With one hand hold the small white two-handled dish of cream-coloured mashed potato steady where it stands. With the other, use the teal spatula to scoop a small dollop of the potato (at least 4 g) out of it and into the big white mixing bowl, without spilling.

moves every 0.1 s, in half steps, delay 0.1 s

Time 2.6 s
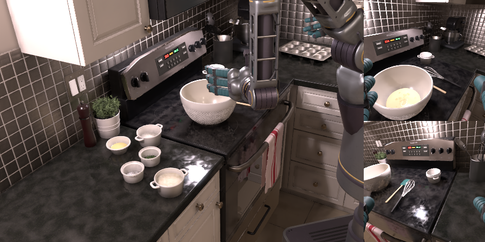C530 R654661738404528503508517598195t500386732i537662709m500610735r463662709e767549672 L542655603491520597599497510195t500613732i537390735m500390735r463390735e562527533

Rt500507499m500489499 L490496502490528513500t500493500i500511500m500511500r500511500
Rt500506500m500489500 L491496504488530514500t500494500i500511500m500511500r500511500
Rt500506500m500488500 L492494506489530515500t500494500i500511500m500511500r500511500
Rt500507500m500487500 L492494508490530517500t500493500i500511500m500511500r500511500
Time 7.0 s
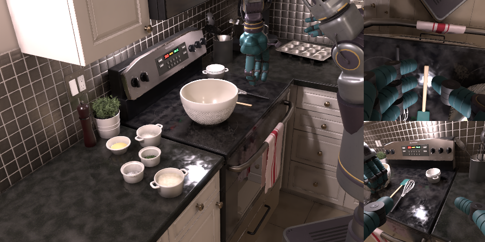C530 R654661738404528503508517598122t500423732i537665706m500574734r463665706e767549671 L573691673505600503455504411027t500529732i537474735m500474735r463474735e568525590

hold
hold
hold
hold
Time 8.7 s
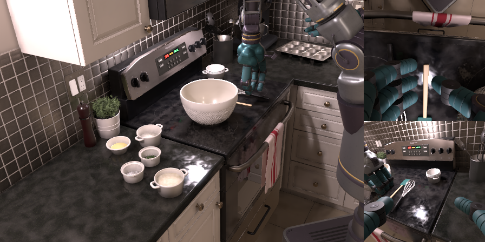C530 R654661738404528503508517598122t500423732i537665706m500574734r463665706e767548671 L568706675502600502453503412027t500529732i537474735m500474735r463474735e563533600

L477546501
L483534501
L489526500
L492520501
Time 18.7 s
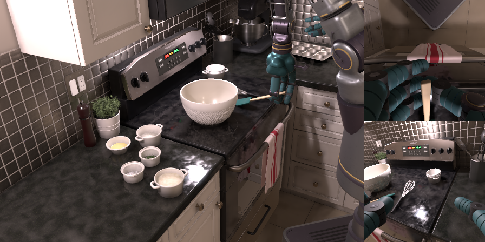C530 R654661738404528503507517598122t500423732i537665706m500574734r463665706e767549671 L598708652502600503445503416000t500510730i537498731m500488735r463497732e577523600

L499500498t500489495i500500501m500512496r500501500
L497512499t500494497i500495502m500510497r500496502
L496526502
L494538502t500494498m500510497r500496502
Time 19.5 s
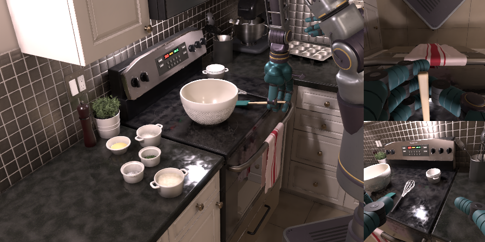C530 R654661738404528503508517598122t500423732i537665706m500574734r463665706e767549671 L596721653503600502445503416000t500510730i537498732m500487736r463498732e576530611

L498524501t500488494r500501499
L500514500
L501508497t500490495i500499500m500512495r500499500
L501502497t500499498i500491502m500504497r500491502
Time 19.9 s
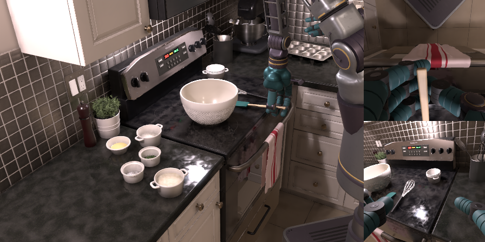C530 R654661738404528503508517598122t500423732i537665706m500574734r463665706e767549671 L596726653503600502445504416000t500509730i537499731m500487736r463500731e577533618

Lt500514501i500479504m500491499r500482503
Lt500517501i500474503m500491499r500475503
Lt500519502m500490499r500479502
Lt500514501m500490500r500482501
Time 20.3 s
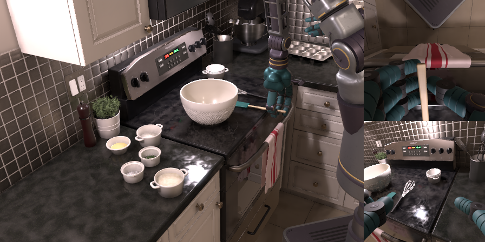C530 R654661738404528503508517598122t500423732i537665706m500574734r463665706e767549671 L596726653502600503445504416013t500521731i537478734m500480734r463481734e578533619

Lr500487501
hold
Lt500501500
hold
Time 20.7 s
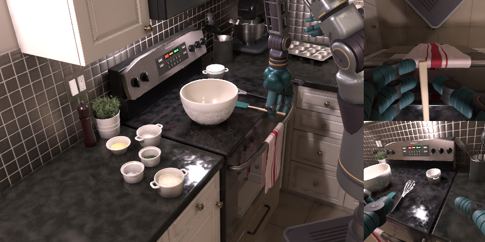C530 R654661738404528503508517598122t500423732i537665706m500574734r463665706e767549671 L596726653502600503445503416032t500532732i537471734m500472734r463465735e578533619

Lr500501500
Lr500502500
Lr500503500
L500496496500498500500r500504500
L502494490500492500500r500504500
L503492488500490500500r500504500
L502492490
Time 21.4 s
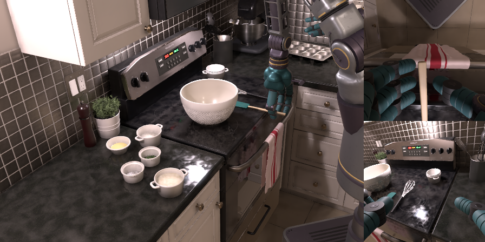C530 R654661738404528503507517598122t500423732i537665706m500574734r463665706e767549671 L596726652502600503448503414032t500532732i537471734m500472734r463469735e578533619

hold
L501498497
Lt500496500i500504500m500504500r500504500
Lt500495500i500505500m500505500r500505500
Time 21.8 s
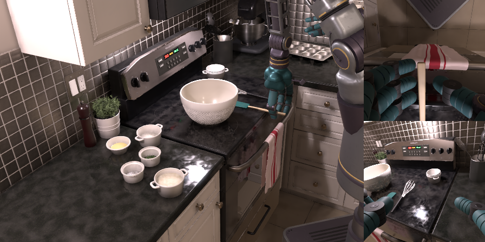C530 R654661738404528503508517598122t500423732i537665706m500574734r463665706e767549671 L596725652502600503449503414032t500532732i537471734m500472734r463471735e579532618

Lr500505500
Lt500495500i500505500m500505500r500505500
Lt500495500i500505500m500505500r500505500
Li500505500m500505500r500505500
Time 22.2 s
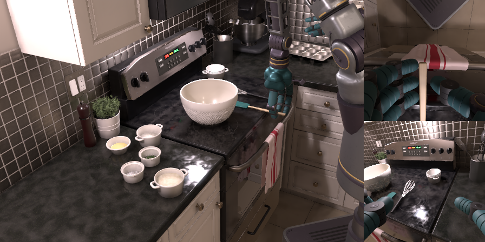C530 R654661738404528503508517598122t500423732i537665706m500574734r463665706e767549671 L596725652502600503449503414020t500526732i537477734m500477735r463477735e579532618

Lt500495500i500505500m500505500r500505500
Lt500495500i500505500m500505500r500505500
Lt500501500i500505500m500505500r500501500
L501498497t500499500i500501500m500501500r500501500
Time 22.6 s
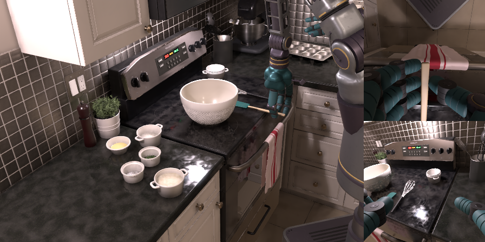C530 R654661738404528503508517598122t500423732i537665706m500574734r463665706e767549671 L596725652502600503449503414012t500522732i537482735m500482735r463482735e579532618

Lt500495498i500501499m500502499r500503499
Lt500491497i500501499m500502498r500505498
L503498497t500490496i500503498m500504498
L510498492r500505498
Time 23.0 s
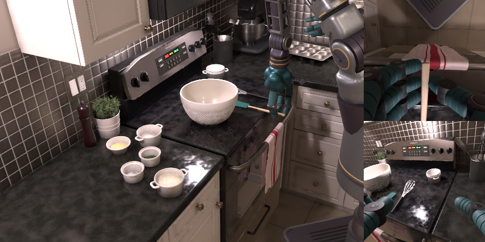C530 R654661738404528503508517598122t500423732i537665706m500574734r463665706e767549671 L596725652502600503449503414011t500522732i537483735m500482735r463482735e579532618

L515498489i500504499m500505499r500505498
L519498488m500505498
L517496489t500495498i500503499m500503499r500503499
L510498492501498502500t500499500i500501500m500501500r500501500
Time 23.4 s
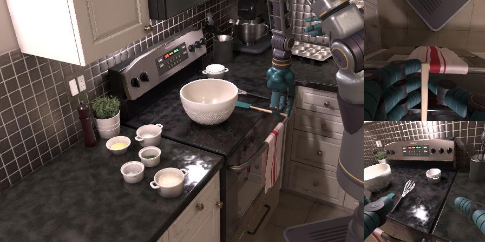C530 R654661738404528503508517598122t500423732i537665706m500574734r463665706e767549671 L599725650502600503449504414010t500521731i537483735m500483735r463482735e581532619

Lt500501500i500499500m500499500r500499500
L501498497500500500500t500501500i500498500m500498500r500498500
Lt500502500i500497500m500497500r500498500
L501498497t500502500i500497500m500497500r500497500
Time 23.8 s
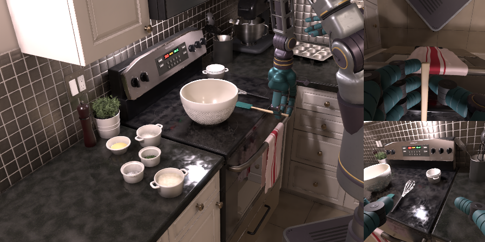C530 R654661738404528503507517598122t500423732i537665706m500574734r463665706e767549671 L600725650502600503450504413014t500523732i537481735m500481735r463481735e584531620

Lt500506500i500494500m500494500r500493500
Lt500505500r500494500
Li500496500
Li500498500
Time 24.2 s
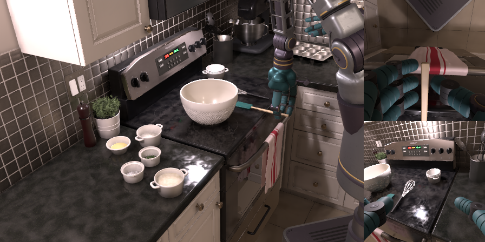C530 R654661738404528503508517598122t500423732i537665706m500574734r463665706e767549671 L600725650502600503450504414024t500528732i537476735m500476735r463475735e583531620

L499498498
L494498500
L489498505
L485498506
L487498505
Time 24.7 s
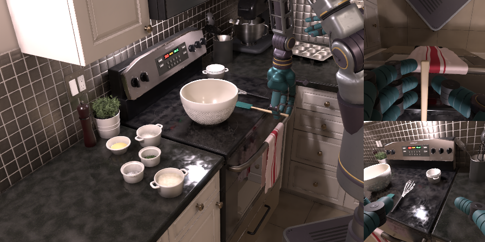C530 R654661738404528503508517598122t500423732i537665706m500574734r463665706e767549671 L599725650502600503450503413026t500529732i537475735m500475735r463474735e582531620

hold
hold
hold
hold
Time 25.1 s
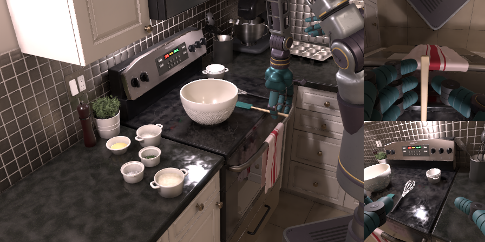C530 R654661738404528503508517598122t500423732i537665706m500574734r463665706e767549671 L597725651502600503450503413026t500529732i537475735m500475735r463474735e580532619

Lt500499500i500501500m500502500r500502500
Lt500495500i500505500m500506500r500506500
hold
Lt500495500i500505500m500506500r500506500
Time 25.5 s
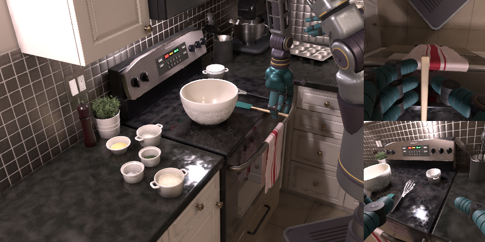C530 R654661738404528503508517598122t500423732i537665706m500574734r463665706e767549671 L597725651502600503450504413023t500528732i537476735m500476735r463476735e580532619

Lt500495500i500505500m500506500r500506500
Lt500495500i500505500m500506500r500506500
Lt500499500i500505500m500501500r500507500
Li500506500r500501499
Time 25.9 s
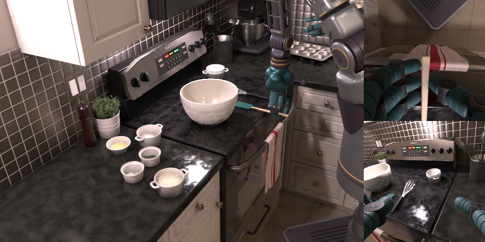C530 R654661738404528503508517598122t500423732i537665706m500574734r463665706e767549671 L597725651502600503450504414012t500523732i537482735m500483736r463482736e581532619

Lt500492497i500503499m500506498r500505498
Lt500482493i500506497m500510496r500509496
Lt500474489i500510495m500514495r500514495
Lt500475489i500511495r500514494
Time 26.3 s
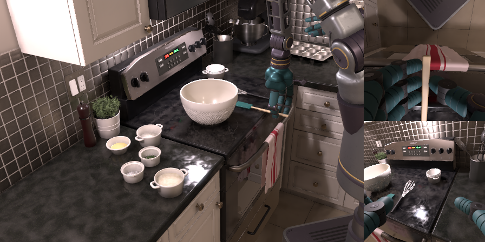C530 R654661738404528503508517598122t500423732i537665706m500574734r463665706e767549671 L597725651502600503450504414010t500522732i537484735m500484735r463483735e581532619

Li500512495m500515494r500515494
hold
hold
L499488498
L499478498
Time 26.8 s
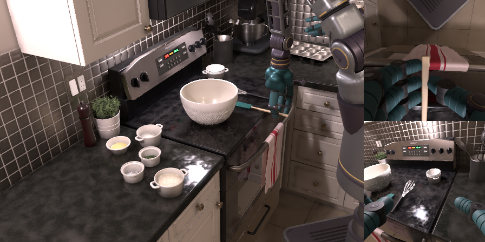C530 R654661738404528503508517598122t500423732i537665706m500574734r463665706e767549671 L597725651502600503450504414008t500520732i537484735m500484735r463484735e581532619

L501466497
L503460497
L502458499
L501460497
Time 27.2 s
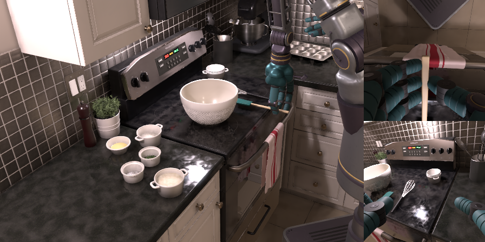C530 R654661738404528502507517598122t500423732i537665706m500574734r463665706e767549671 L597719651502600503450504414008t500520732i537484735m500484735r463484735e579528612

L501466497
L499472498
L500484500
hold
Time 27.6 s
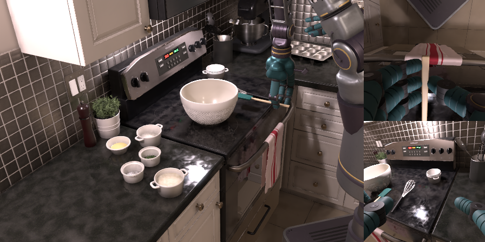C530 R654661738404528502507517598122t500423732i537665706m500574734r463665706e767549671 L597712651502600503450504414008t500520732i537484735m500484735r463484735e578524604

hold
L501498497
hold
R492496486501498497500 L495486504501502497500
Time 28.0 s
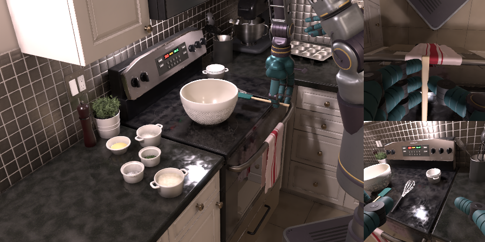C530 R654661738404528503508517598122t500423732i537665706m500574734r463665706e767549671 L597712651502600503450503413008t500520732i537484735m500484735r463484735e578524603

R476494469499496492500 L482468519502506495500
R457494451498494486500 L466450527503510492500
R448494437499492481500 L457440531502512490500
R441492432500490480500 L449434533503512488500
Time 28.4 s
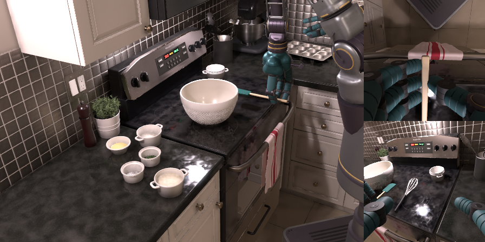C530 R649661733405532500506518598122t500423732i537665706m500574734r463665706e764545669 L594706655505600504447506416008t500520732i537484735m500484735r463484735e574523596

R436492425501488478500 L438426533503514488500
R430492417501486478500 L428420524504516490500
R426492412502486480500 L420420512504516490500
R428492411504488479500 L416424496503514492500
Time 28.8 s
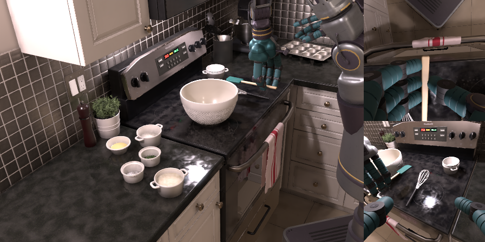C530 R636660717411546493501517599122t500423732i537665706m500574734r463665706e755535663 L581691662512599505438511422007t500520732i537484735m500484735r463484735e570521582

R429492413505488481500 L413432480503514497500
R430492412504486483500 L414440465502512499500
R431494414505486485500 L414448450501510502500
R431494414507488486500e440474476 L414454441499510503500
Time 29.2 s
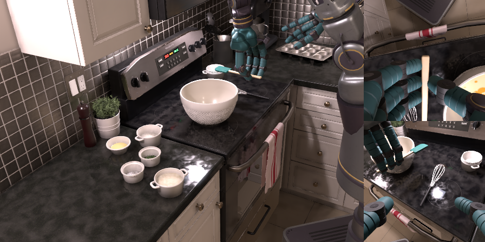C530 R620660698419557487495514599122t500423732i537665706m500574734r463665706e745527657 L563677659517598505431516429007t500520732i537484735m500484735r463484735e572518572

R430494412507488486500 L418460430498508505500
R430496412506488489500 L421466421497506508500
R432496411507490491500 L425472415495506509500
R432498411509490492500 L429476413492506508500
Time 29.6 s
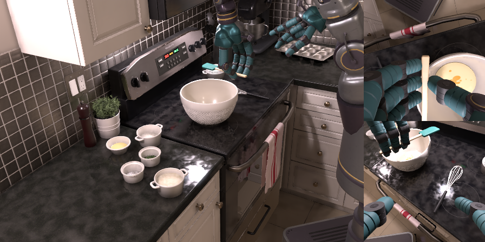C530 R605660680426565483488511599122t500423732i537665706m500574734r463665706e733522651 L545669645515599504426514434007t500520732i537484735m500484735r463484735e576514564

R432496411510490492500 L431480410492504508500
R431498410508490492500 L432486407493504509500
R431498410508490494500 L437488403493504509500
R434500411509490496500 L441488401491504508500
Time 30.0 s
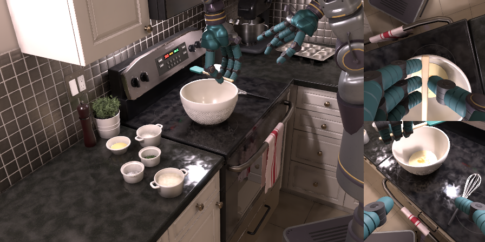C530 R590661662432571482481506598122t500423732i537665706m500574734r463665706e722519646 L529666627511599501423509437007t500520732i537484735m500484735r463484735e580512559

R434502411507490497500 L443490400491502508500
R434502411508492499500e433500476 L445492400490502508500
R434504411508492499500e433502474 L448496396488502507500
R434504411509492501500 L449496395488504507500
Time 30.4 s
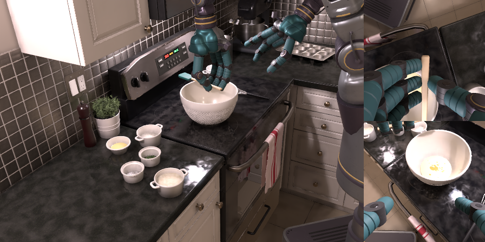C530 R575662643435574482475501597122t500423732i537665706m500574734r463665706e708518640 L516665606506600496422502438007t500520732i537484735m500484735r463484735e583511555

R434506411509492501500 L451498395488504507500
R435506412509494501500 L454498396487502505500
R436508410508494503500 L456500395487502505500
R436510410508494503500 L457500392486504504500
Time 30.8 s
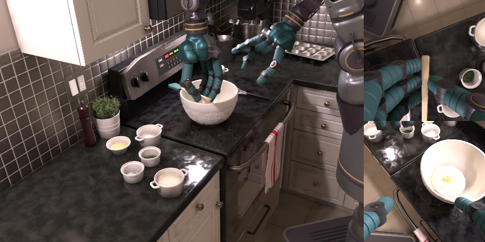C530 R561664624437576483469496595122t500423732i537665706m500574734r463665706e694519634 L504665584502599488420495440007t500520732i537484735m500484735r463484735e583511553

R437514412506494504500 L459502393486504504500
R435514412506496504500 L461502393486504504500
R437516412505496507500 L464502389486504502500
R439516411505496507500 L467500390485506500500e469518489
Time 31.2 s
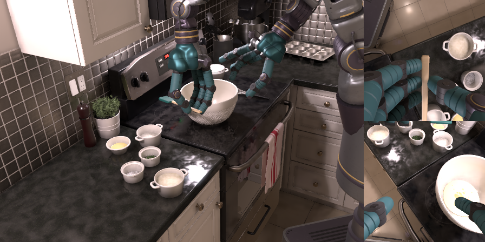C530 R546669606437576484465491593122t500423732i537665706m500574734r463665706e680523630 L495666562501598480418489443007t500520732i537484735m500484735r463484735e580513552

R440520415503498507500 L469502390483506501500
R439522413501498508500 L470502387482506499500
R438526411501498508500 L473502390483508496500
R439528413499498509500 L476502391481508495500
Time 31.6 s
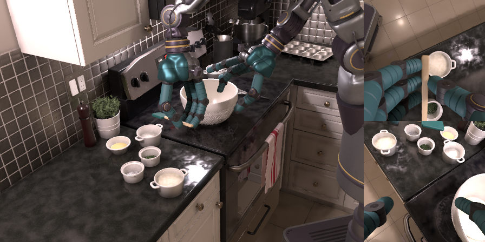C530 R533674587435575486464487592122t500423732i537665706m500574734r463665706e666532631 L487667538502595470416485448007t500520732i537484735m500484735r463484735e574516550

R442532414498498510500e426592529 L479502387480510493500
R445534415497500512500e426600529 L485500387478512490500
R445538417495500513500e426604520 L488498390477514486500
R445540415494500511500e427610511 L494498394476516484500
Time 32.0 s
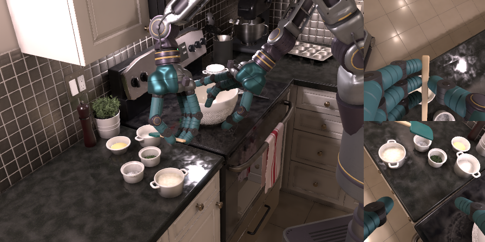C530 R520681568432572485464485592122t500423732i537665706m500574734r463665706e651546630 L482669515505591458411485456007t500520732i537484735m500484735r463484735e567521548

R446544419492502512500e428616509 L500496398475516482500
R448548418490502513500e431622505 L506494406474518480500
R451552421488504514500e435632506 L511492419476518480500
R455556424487504514500e442638501 L515494433478518479500
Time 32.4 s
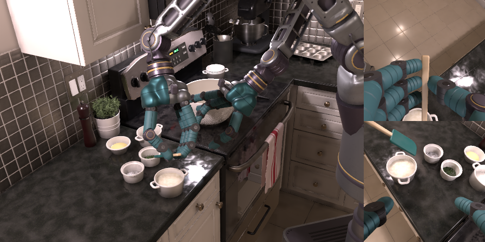C530 R508691550428567483466487593122t500423732i537665706m500574734r463665706e636566628 L481668493512581443405492469007t500520732i537484735m500484735r463484735e559527547

R456554427485504515500 L513490449481516482500
R461552434485504515500 L513492464486510487500
R469544446486504513500 L507494482492506492500
R479532461489502511500 L505496496497502497500
